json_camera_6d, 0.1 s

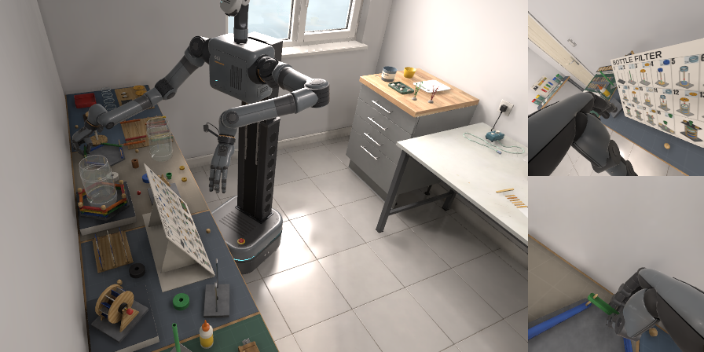R -897 -120 1877, -6 79 60, -93 19 -33, 4, tips 16 33 123, 24 54 125, 6 54 124, -14 42 57. L -170 11 1408, -5 79 61, 16 -59 79, 96, tips 17 13 122, 29 -106 123, 6 -107 125, -18 -107 121. Base. Camera 1143, 6 -79 -61
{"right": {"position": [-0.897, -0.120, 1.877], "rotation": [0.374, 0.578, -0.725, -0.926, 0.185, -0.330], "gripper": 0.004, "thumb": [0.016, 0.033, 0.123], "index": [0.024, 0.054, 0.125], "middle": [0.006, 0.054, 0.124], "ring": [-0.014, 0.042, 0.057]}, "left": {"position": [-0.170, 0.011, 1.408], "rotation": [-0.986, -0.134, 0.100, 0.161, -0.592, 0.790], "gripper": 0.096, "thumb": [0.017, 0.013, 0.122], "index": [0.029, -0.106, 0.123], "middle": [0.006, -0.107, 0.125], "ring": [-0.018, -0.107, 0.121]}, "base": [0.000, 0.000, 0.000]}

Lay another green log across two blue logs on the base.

{"right": {"position": [-0.897, -0.114, 1.881], "rotation": [0.374, 0.578, -0.725, -0.926, 0.186, -0.329], "gripper": 0.000, "thumb": [0.022, 0.068, 0.106], "index": [0.022, 0.034, 0.115], "middle": [0.006, 0.039, 0.116], "ring": [-0.013, 0.042, 0.057]}, "left": {"position": [-0.170, 0.011, 1.408], "rotation": [-0.986, -0.134, 0.100, 0.161, -0.592, 0.790], "gripper": 0.096, "thumb": [0.017, 0.013, 0.122], "index": [0.029, -0.106, 0.123], "middle": [0.006, -0.107, 0.125], "ring": [-0.018, -0.107, 0.121]}, "base": [0.000, 0.000, 0.000]}
